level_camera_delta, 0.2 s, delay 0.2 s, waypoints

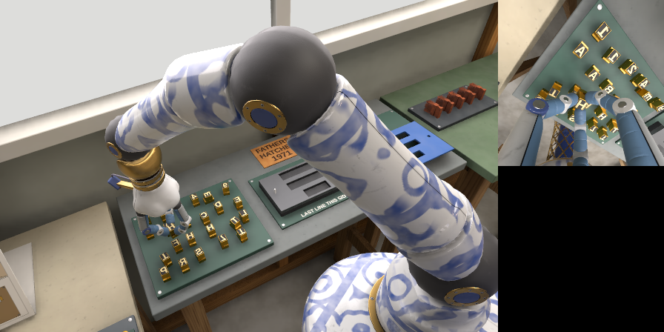R -203 600 449, 3 100 4, 76 -5 64, 14, tips 0 -13 146, 14 7 147, -15 7 147. Base. Camera 665, -4 69 72, 100 6 0

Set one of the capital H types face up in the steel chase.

R590496548503507501486t500506497i487494494m513495494 B500500500
